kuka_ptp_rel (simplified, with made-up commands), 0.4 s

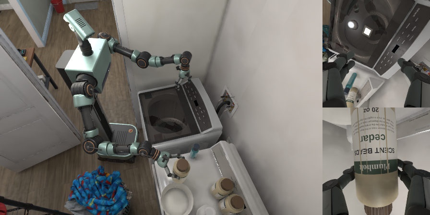R joints 13 48 90 19 -37 -60, 673 -569 281, 89 -29 -34, 31 95 1, 82, tips 0 -51 145, 12 49 147, -12 47 146. L joints 70 -15 43 0 -109 -124, 680 63 295, 4 -11 -99, 74 67 -4, 100, tips 0 59 145, 12 -58 147, -12 -58 146. Torso joints 856. Camera 575 -887 1320, -4 58 -82, 100 8 1

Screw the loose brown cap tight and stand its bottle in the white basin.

R: PTP_REL {A1 6.03, A2 -1.35, A3 -12.14, A4 -10.46, A5 0.26, A6 7.86}
R: GRIP(67.1)
L: PTP_REL {A1 -0.07, A2 0.02, A3 0.16, A4 0.01, A5 -0.08, A6 -0.03}
L: GRIP(99.9)
